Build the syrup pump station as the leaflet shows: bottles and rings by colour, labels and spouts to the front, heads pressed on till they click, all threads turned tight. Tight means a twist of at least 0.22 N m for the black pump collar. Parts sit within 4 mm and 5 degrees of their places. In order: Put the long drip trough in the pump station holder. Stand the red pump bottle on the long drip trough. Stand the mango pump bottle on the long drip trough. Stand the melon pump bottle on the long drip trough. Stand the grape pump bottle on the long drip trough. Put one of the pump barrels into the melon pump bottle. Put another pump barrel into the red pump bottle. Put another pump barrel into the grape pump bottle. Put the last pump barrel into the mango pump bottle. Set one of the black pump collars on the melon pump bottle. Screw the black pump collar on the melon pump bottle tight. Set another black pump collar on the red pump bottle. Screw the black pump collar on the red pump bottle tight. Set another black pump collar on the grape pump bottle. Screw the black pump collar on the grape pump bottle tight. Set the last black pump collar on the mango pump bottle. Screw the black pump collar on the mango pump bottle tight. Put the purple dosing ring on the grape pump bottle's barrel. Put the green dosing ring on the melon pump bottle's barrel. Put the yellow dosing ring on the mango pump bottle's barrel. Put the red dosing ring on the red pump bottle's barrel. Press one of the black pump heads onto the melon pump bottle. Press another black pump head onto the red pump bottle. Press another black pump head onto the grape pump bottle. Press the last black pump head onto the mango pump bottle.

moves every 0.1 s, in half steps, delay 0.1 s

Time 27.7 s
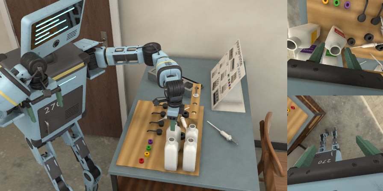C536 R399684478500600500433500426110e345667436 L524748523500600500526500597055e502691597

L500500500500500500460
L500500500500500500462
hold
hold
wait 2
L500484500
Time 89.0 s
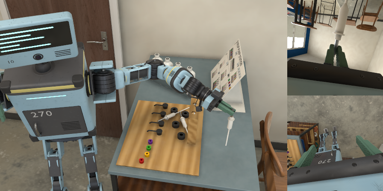C536 R345685468500600500401500489110e277667473 L587719509577529443560500580008e504719606

L451460430
L461468445
L475478466
L488490483
hold
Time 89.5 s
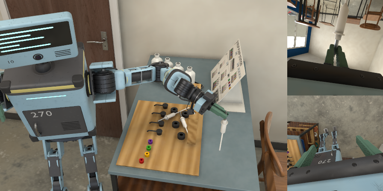C536 R345685468500600500401500489110e277667473 L577711495577528442560500580008e511718597

hold
hold
B500500502
B499501508
B498502516
B497503524
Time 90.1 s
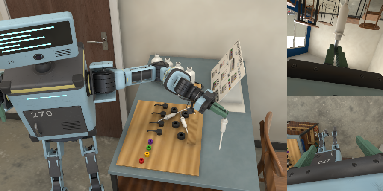C536 R346685468500600500401500487110e278667472 L578711498578528444559500581008e511718598

B496504531
B495505539
B494506546
B493507553
B493508559
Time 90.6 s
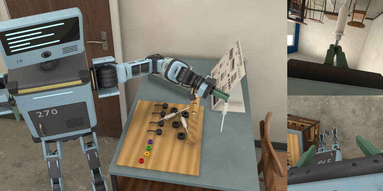C536 R361685467500600501404500473110e291667462 L586711530585528455547500588008e506718617

B492508564
B491508569
B490509573
B490509576
B490510578
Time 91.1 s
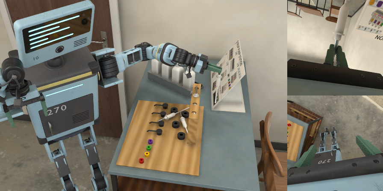C536 R388685470500600501414500449110e320667447 L588711590594528479522500598008e489718652

B490510580
L500500500500498500500 B490510581
B489510581
B489510580
B490509578
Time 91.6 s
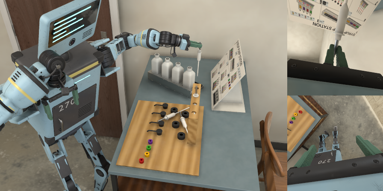C536 R417685483500600500434500425110e359667440 L571711658595528509490500600008e458718687

B490509576
B491509573
B491509569
B492508564
B493507558
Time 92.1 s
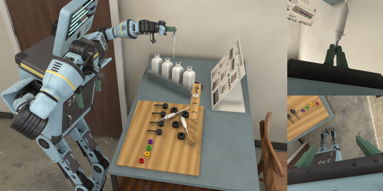C536 R438685502500600500457500410110e396667445 L537711713589528536463500593008e420718709

B494507552
B494506546
B495505539
B496504531
B497503523
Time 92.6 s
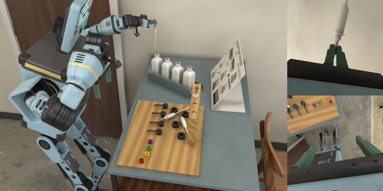C536 R449684517500600500474500403110e419667454 L509711742581528551447500585008e392718718

B498502516
B499501508
hold
hold
L508492483500508500500
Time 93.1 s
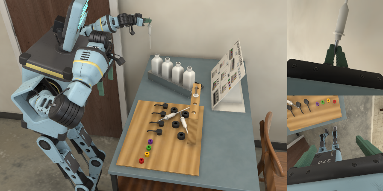C536 R451685520500600500478500402110e425667457 L501711748579528554443500582008e384718719

L516484465501518499500
L522474450501526499500
L527470438501534499500
L530468430501538499500
L530468430500538497500
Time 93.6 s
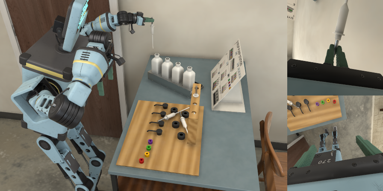C536 R451685520500600500478500402110e425667457 L507705735590527536463500593008e384715720

L528468428500538497500e512484505
L526468428501538499500
L523470428501538499500
L523470428501538499500
L521472427500536500500
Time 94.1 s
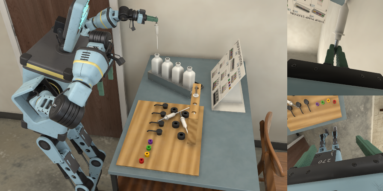C536 R451684520500600500478500402110e425667457 L513696715597525502498500600008e387709722

L519472427499536499500e531496507
L518474424500538500500e539502508
L517474426500538500500e541500508
L516474427500538500500e546498507
L514478426500538500500e547498505
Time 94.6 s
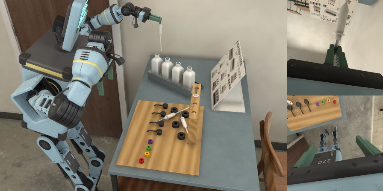C536 R451684520500600500478500402110e425666457 L518688695592525468533500594008e397707724

L514482423500538500500e551496504
L513486425501536501500e552492502
L511496426501536501500
L509504426501538501500
L507510428501538501500
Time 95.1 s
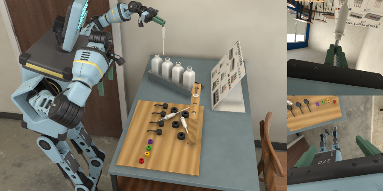C536 R451685520500600500478500402110e425667457 L521685674575526439564500577008e411705724

L509516429503536503500
L508516442503530503500
L506512459501522501500
L502508477
hold
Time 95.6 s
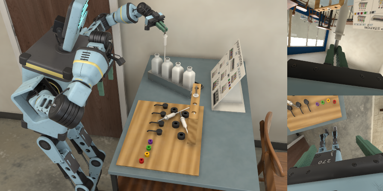C536 R451685520500600500478500402110e425667457 L523689658555528421582500557008e422700723

L499500501500500500500
hold
L503500500
L517500494
L533500487
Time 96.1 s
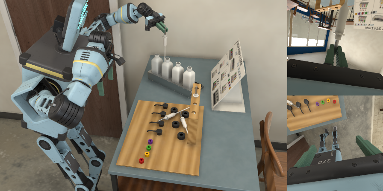C536 R451685520500600500478500402110e425667457 L523689658555528421582500557008e423700723

L556500478
L575500472
L584502469
L584502471499500499500
L584500471
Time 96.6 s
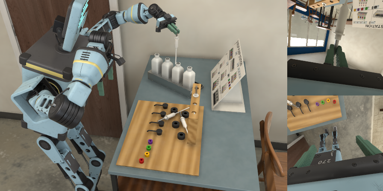C536 R451685520500600500478500402110e425667457 L541689651554529421583500556008e438695718

L581500471e572478461
L566506476e557482465
L546516483
L524544492
L507574498
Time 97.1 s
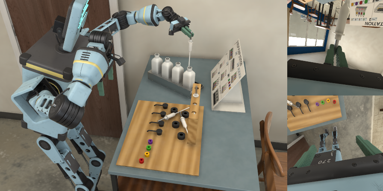C536 R451685520500600500478500402110e425667457 L558693644554528421583500556008e455691708

L501594501
L500598500
L500586500
L500568500
L500556500
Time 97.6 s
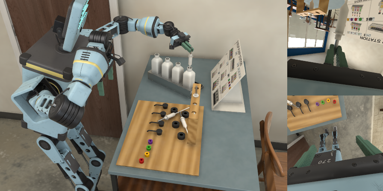C536 R451685520500600500478500402110e425667457 L559717644554528421582500557008e454699709

L500552500
L500556500
L500558500e503514497
L500546500
L500528500
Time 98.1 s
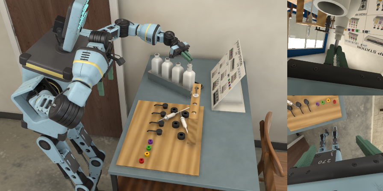C536 R451685520500600500478500402110e425667457 L559732644554528421582500557008e455704708

L500514500
hold
L500502500500500500500
hold
hold
L500502500500500500518
